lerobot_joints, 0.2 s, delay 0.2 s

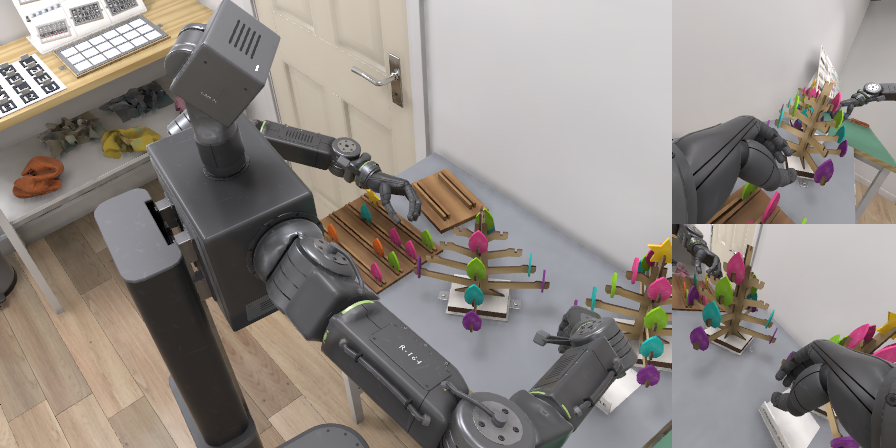R joints 44 81 -65 102 120 -39 -38, 448 -322 142, -10 27 -96, 78 62 10, 14, tips 10 28 104, 18 54 105, 4 54 105, -10 61 102, -23 63 92. L joints 21 59 -54 104 143 -32 -35, 406 111 127, -31 -83 -46, -89 43 -18, 14, tips 10 -28 104, 18 -54 105, 3 -54 105, -11 -61 102, -23 -63 92. Torso joints 844. Base. Camera -123 -820 1139, 27 68 -69, 87 -48 -13
{"right_j1.pos": 43.8, "right_j2.pos": 81.3, "right_j3.pos": -65.2, "right_j4.pos": 101.8, "right_j5.pos": 119.9, "right_j6.pos": -39.0, "right_j7.pos": -38.1, "right_grip.pos": 18, "right_thumb_x.pos": 10.4, "right_thumb_y.pos": 27.6, "right_thumb_z.pos": 103.9, "right_index_x.pos": 17.9, "right_index_y.pos": 54.3, "right_index_z.pos": 105.3, "right_middle_x.pos": 3.6, "right_middle_y.pos": 54.4, "right_middle_z.pos": 105.2, "right_ring_x.pos": -10.5, "right_ring_y.pos": 61.2, "right_ring_z.pos": 102.4, "right_little_x.pos": -23.2, "right_little_y.pos": 63.3, "right_little_z.pos": 92.1, "left_j1.pos": 21.4, "left_j2.pos": 58.7, "left_j3.pos": -53.6, "left_j4.pos": 103.9, "left_j5.pos": 142.8, "left_j6.pos": -31.7, "left_j7.pos": -34.6, "left_grip.pos": 18, "left_thumb_x.pos": 10.2, "left_thumb_y.pos": -27.5, "left_thumb_z.pos": 104.4, "left_index_x.pos": 17.9, "left_index_y.pos": -54.5, "left_index_z.pos": 105.1, "left_middle_x.pos": 3.5, "left_middle_y.pos": -54.2, "left_middle_z.pos": 105.2, "left_ring_x.pos": -10.5, "left_ring_y.pos": -61.4, "left_ring_z.pos": 102.4, "left_little_x.pos": -23.1, "left_little_y.pos": -63.4, "left_little_z.pos": 92.0, "t1.pos": 844.0, "forward.pos": 0.0, "left.pos": 0.0, "turn_left.pos": 0.0}

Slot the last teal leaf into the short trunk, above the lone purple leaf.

{"right_j1.pos": 43.8, "right_j2.pos": 81.1, "right_j3.pos": -65.2, "right_j4.pos": 101.7, "right_j5.pos": 119.7, "right_j6.pos": -39.0, "right_j7.pos": -38.0, "right_grip.pos": 17, "right_thumb_x.pos": 10.1, "right_thumb_y.pos": 27.2, "right_thumb_z.pos": 103.9, "right_index_x.pos": 17.9, "right_index_y.pos": 54.3, "right_index_z.pos": 105.3, "right_middle_x.pos": 3.6, "right_middle_y.pos": 54.8, "right_middle_z.pos": 105.3, "right_ring_x.pos": -10.5, "right_ring_y.pos": 61.2, "right_ring_z.pos": 102.3, "right_little_x.pos": -23.2, "right_little_y.pos": 63.4, "right_little_z.pos": 92.1, "left_j1.pos": -6.1, "left_j2.pos": 71.6, "left_j3.pos": -30.6, "left_j4.pos": 116.5, "left_j5.pos": 144.3, "left_j6.pos": -14.8, "left_j7.pos": -31.6, "left_grip.pos": 17, "left_thumb_x.pos": 10.4, "left_thumb_y.pos": -27.7, "left_thumb_z.pos": 104.4, "left_index_x.pos": 18.1, "left_index_y.pos": -54.3, "left_index_z.pos": 105.1, "left_middle_x.pos": 3.4, "left_middle_y.pos": -55.0, "left_middle_z.pos": 104.5, "left_ring_x.pos": -10.4, "left_ring_y.pos": -61.9, "left_ring_z.pos": 102.3, "left_little_x.pos": -23.1, "left_little_y.pos": -63.5, "left_little_z.pos": 92.0, "t1.pos": 844.5, "forward.pos": 0.1, "left.pos": -0.2, "turn_left.pos": 0.0}
